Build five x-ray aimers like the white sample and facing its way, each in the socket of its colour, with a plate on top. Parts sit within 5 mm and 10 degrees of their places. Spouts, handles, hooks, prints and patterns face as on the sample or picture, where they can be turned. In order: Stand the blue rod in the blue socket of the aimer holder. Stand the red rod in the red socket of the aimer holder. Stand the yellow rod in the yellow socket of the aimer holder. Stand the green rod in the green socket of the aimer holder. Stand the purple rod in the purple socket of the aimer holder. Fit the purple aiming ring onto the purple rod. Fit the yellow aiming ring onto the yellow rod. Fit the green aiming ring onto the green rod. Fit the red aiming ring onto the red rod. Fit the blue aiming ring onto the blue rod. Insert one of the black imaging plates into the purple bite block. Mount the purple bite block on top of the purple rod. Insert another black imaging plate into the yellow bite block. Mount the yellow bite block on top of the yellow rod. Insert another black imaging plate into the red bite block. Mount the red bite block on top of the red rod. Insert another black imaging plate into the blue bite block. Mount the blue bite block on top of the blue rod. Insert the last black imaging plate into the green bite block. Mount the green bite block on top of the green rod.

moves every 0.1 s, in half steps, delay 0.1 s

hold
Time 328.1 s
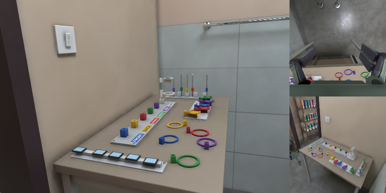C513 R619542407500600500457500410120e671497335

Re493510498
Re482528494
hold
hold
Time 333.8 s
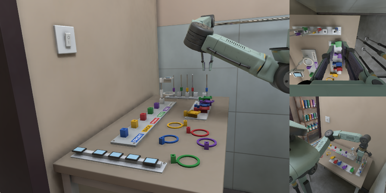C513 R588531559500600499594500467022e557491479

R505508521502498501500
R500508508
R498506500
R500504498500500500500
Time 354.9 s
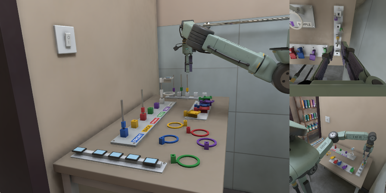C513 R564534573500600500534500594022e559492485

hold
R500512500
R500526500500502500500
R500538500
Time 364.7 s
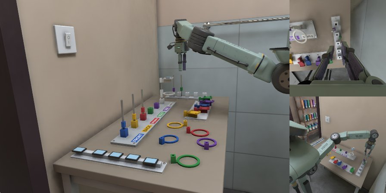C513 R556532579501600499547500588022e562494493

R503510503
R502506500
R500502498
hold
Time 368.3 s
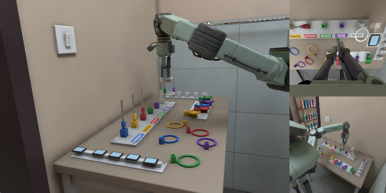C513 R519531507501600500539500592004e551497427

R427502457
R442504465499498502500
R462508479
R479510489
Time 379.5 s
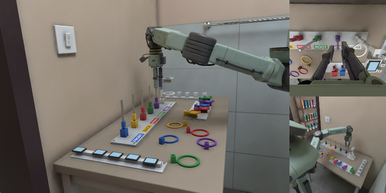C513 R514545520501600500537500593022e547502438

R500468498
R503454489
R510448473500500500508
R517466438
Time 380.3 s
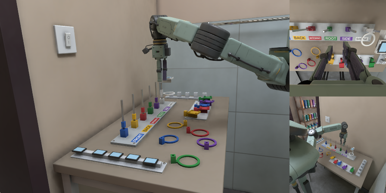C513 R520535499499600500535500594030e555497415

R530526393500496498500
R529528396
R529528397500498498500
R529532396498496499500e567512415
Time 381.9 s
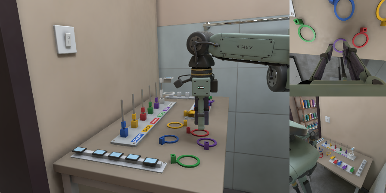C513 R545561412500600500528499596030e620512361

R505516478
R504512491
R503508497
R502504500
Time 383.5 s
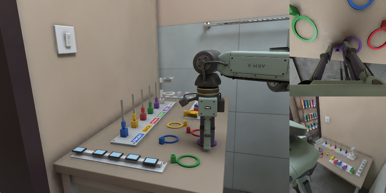C513 R546573407500600500528500596030e623518359

hold
hold
hold
hold
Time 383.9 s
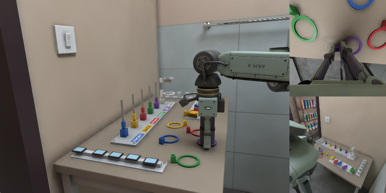C513 R546573407500600500528500596014e623518359

R500484500
R499468502
R493456520500504500500
R486452543500510500500
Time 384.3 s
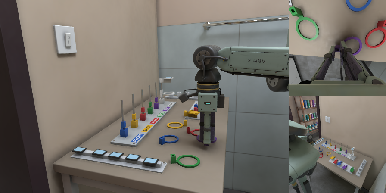C513 R546567409500600500529500596013e621515360

R480458565500520498500
R475466581500530498500
R474472585500536500500
R474474585500538502500
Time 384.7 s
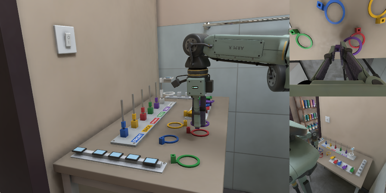C513 R541559425501600499548500588013e606509365

R475476581502538501500
R475476581502538500500
R475478579500538500500
R475478579500538500500
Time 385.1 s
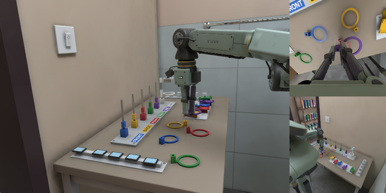C513 R535553443500600499571500571013e590506372

R477478578502536500500
R475476581502538501500
R475476581500538502500
R475476581500536500500
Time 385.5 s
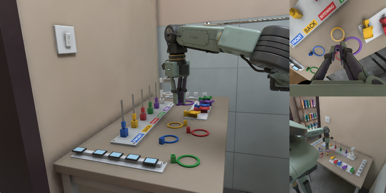C513 R530548460500600500588500548013e575504384

R477478578500536500500
R477478578500538502500
R475476579500538502500
R475476579502536500500
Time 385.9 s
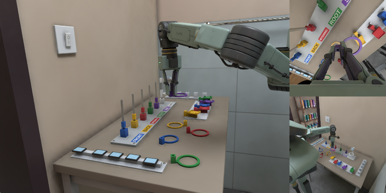C513 R525544475500600499597500525013e565502394

R475478581502536500500
R475478581500538502500
R477476578500538502500
R477476578500538502500
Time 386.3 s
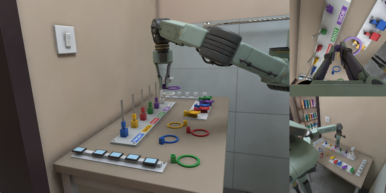C513 R519538495501600500600499493013e554500415

R475476581500536502500
R476476583500536502500
R478480574500528502500
R479484563500520502500
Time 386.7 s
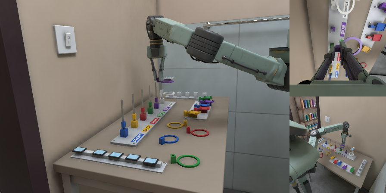C513 R514533510500600500595499470013e549499429

R486490543502510500500
R492496527502504500500
R495500512
R497504503
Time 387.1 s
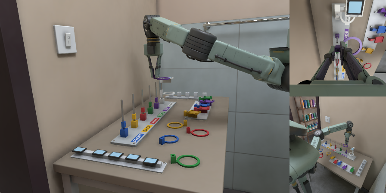C513 R512532519501600500593499463013e548499441

R500504498
R500502498
hold
hold
R503508505
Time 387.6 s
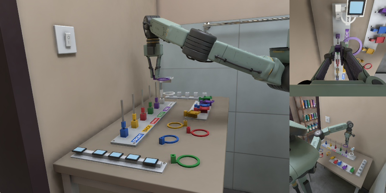C513 R511532519500600500593500463013e548499441

R504514509
R504516509
R503516503
R500520500
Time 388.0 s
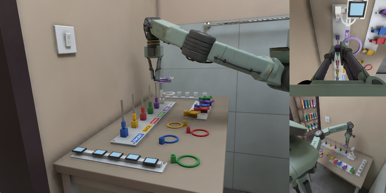C513 R512535520500600500593500463013e547500441

R500522500
R500534500
R500552500
R500564500
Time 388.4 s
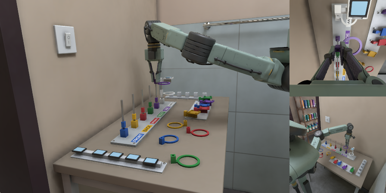C513 R512539520500600500593500463013e546502440

R498566500
R500562500
R500556500
R500544498
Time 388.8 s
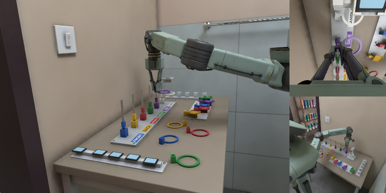C513 R513551520500600500593500463013e545508438

R500532498
R500520500
hold
hold
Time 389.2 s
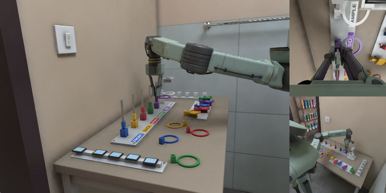C513 R512556520500600500593500463013e544510437

hold
R500514500
R500518500
hold
hold
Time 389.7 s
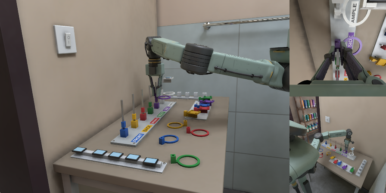C513 R512556520500600501593500463013e544510437

R500508500
R500504500498502500517
R500502500
hold
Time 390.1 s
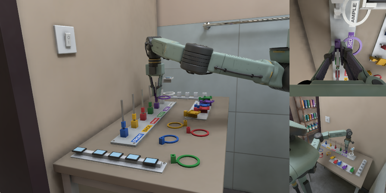C513 R512556520500600500593500462019e544510437

hold
hold
hold
R500498500
R500486500
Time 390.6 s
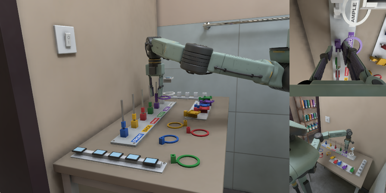C513 R512556520500600500593500462030e544510437

R500470500
R500452500
R500438500
R500432500
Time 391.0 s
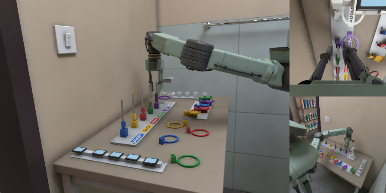C513 R512546520500600500593500462030e546505439

R501434496
R501458473500498500500
R505484447500496500500
R513512422500492498500
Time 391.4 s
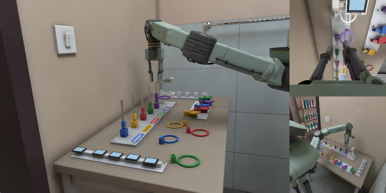C513 R513537516500600500593500463030e547501438

R524532409500490498500
R532542407500490500500
R537542410500490500500
R541542411500488498500
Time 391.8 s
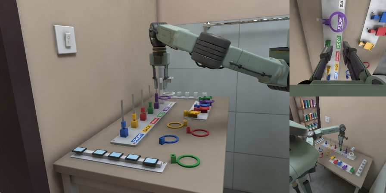C513 R519545495499600500596501471030e553505413

R545542410500488498500
R546542412500490498500
R546542412500490498500e558514413
R547542416500488498500e568498419
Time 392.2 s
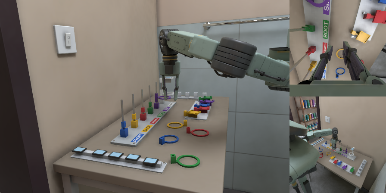C513 R528553478499600500597501478030e560508398

R544540421500490498500e567500429
R536536433500492498500e554512445
R526532450e541518459
R517524469500498498500e525518475
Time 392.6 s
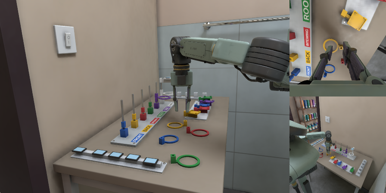C513 R537562461500600500599500485030e576511380

R510518483
R504512491
R501508496
R500504498
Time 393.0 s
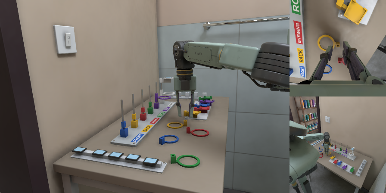C513 R538565458500600500599500485030e578513378

hold
hold
hold
R500510500
R500520502
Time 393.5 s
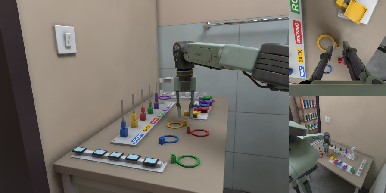C513 R538565458500600500599500485030e578513378

R500528502
R498530500
R500526500
R500516500500500500470
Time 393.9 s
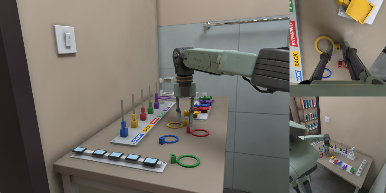C513 R538571459501600500599499485030e578516377

R500510500
hold
hold
hold
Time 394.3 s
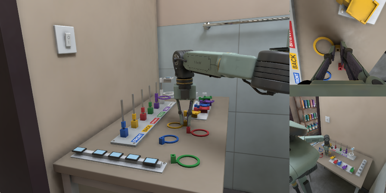C513 R538573459501600500599499485014e577517377

R500484500
R498468500500496500500
R487452499500486500500
R473444499500472500500
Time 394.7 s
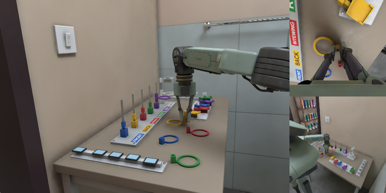C513 R537566459500600500599500490013e578514378

R465448499498452500500
R463460501498436500500
R463466499500428500500
R461468500500426502500
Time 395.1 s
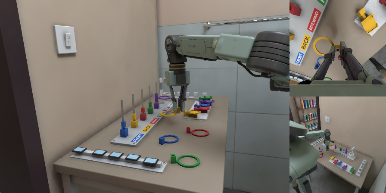C513 R529557458501600500594499534013e576505382

R461470500500428502500
R461468500500428500500
R463468499500426500500e487482520
R463470499499426502500e482498517
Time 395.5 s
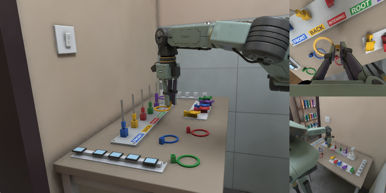C513 R521550458501600500562499578013e575498387

R461470500500426502500
R461468500500426500500
R461468500500428500500e481492523
R461470500498428500500e479500522
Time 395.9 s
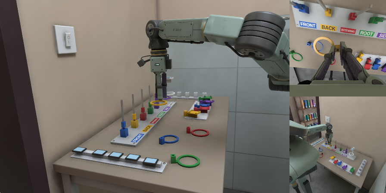C513 R512543458500600500512500599013e571496391

R459472500500426500500
R459472500498426500500
R459472500499428502500e480496528
R458472498500426502500e478502526
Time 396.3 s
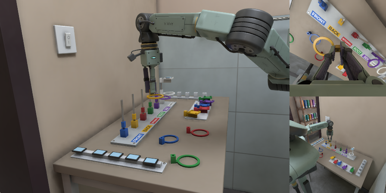C513 R503536458500600500458500591013e567493398

R456476499500426500500e483490531
R456476499498426500500e487480536
R454484499499432502500
R452488500500440502500
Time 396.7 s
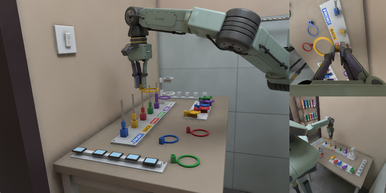C513 R494532458501600500417501556013e564491405

R461496500500458502500
R473504499500478500500
R487508499500492500500
R498508500
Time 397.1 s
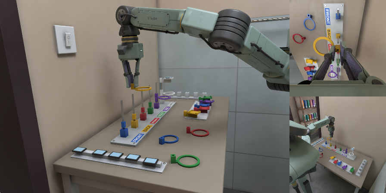C513 R487532458501600500407501537013e561491410

hold
hold
hold
R499506496
R496512491
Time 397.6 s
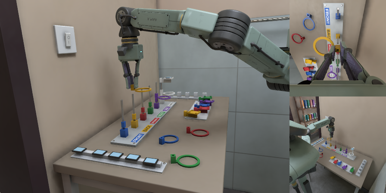C513 R488532458500600500407500537013e561491409

R496516491
R499516494
R500516498
R500518500
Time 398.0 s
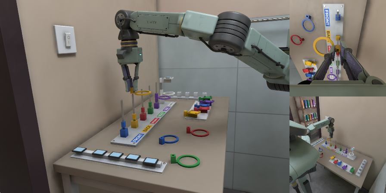C513 R487536457501600500407500537013e561493408

R500530500
R502544500
R500556500
R500560500
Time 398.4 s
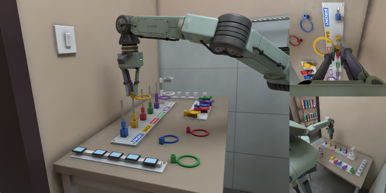C513 R487542457500600500407500537013e560496406

R500558500
R500556500
R500548500
R500538500
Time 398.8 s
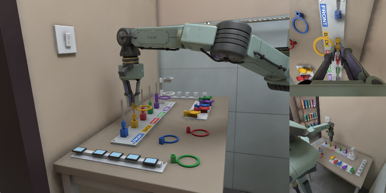C513 R487553457500600500407500537013e560500404

R500528500500500500500
R500524500
hold
hold
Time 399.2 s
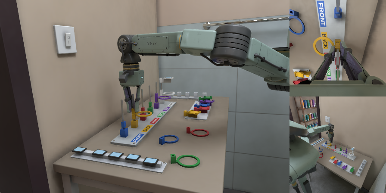C513 R487556457499600500407499537013e560501403

R500508500
R500504500500500498517
R502502500
hold
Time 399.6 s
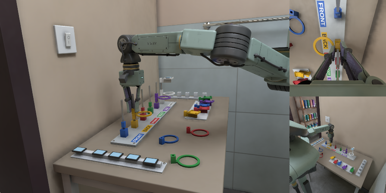C513 R487557457500600500407500537017e560501403

hold
hold
hold
R500498500
R500484500
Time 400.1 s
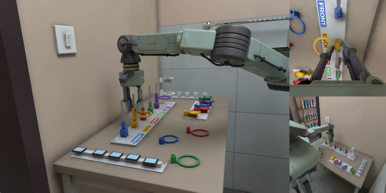C513 R487556457500600500407500537030e560501403

R498466500
R498448500
R500434500
R500426500
